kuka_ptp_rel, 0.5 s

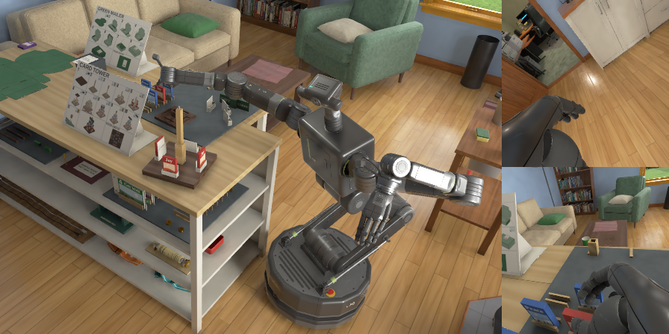R joints 125 63 -110 37 42 -88 142, 481 -836 122, 31 -64 -71, -90 -43 0, 25, tips 15 27 125, 23 67 125, 7 67 125, -10 41 65, -22 39 59. L joints 87 127 -29 137 104 -87 50, 277 428 173, 0 0 -100, -86 -50 0, 96, tips 15 12 123, 21 -106 124, 4 -106 125, -13 -107 122, -28 -104 102. Torso joints 114. Base. Camera 1164 1124 1183, -43 -67 -60, -87 49 7

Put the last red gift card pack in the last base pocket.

R: PTP_REL {A1 -3.32, A2 1.13, A3 0.76, A4 1.72, A5 0.53, A6 1.02, A7 2.82}
R: GRIP(25.2)
